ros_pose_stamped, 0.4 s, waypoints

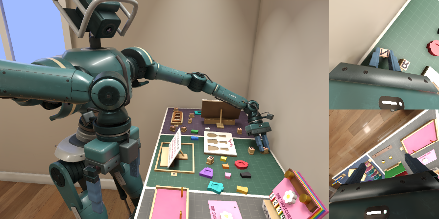R 376 -340 1051, 0 0 -100, 0 100 0, 110. L 631 413 823, 45 -42 -79, -69 -72 0, 24. Base. Camera 637 -635 1364, -43 83 -34, 89 46 0
right_pose: {position: {x: 0.3756, y: -0.3396, z: 1.0506}, orientation: {x: 0.001, y: 1.000, z: 0.000, w: 0.001}}
right_gripper: {position: 0.1100}
left_pose: {position: {x: 0.6315, y: 0.4132, z: 0.8235}, orientation: {x: 0.877, y: -0.352, z: 0.303, w: 0.120}}
left_gripper: {position: 0.0237}
base: {forward: 0.0000, left: 0.0000, turn_left: 0.000}

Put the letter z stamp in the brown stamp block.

right_pose: {position: {x: 0.3763, y: -0.3391, z: 1.0508}, orientation: {x: 0.001, y: 1.000, z: 0.000, w: 0.000}}
left_pose: {position: {x: 0.6121, y: 0.4173, z: 0.8803}, orientation: {x: 0.878, y: -0.353, z: 0.300, w: 0.121}}
left_gripper: {position: 0.0135}
base: {forward: 0.0000, left: -0.0005, turn_left: 0.000}
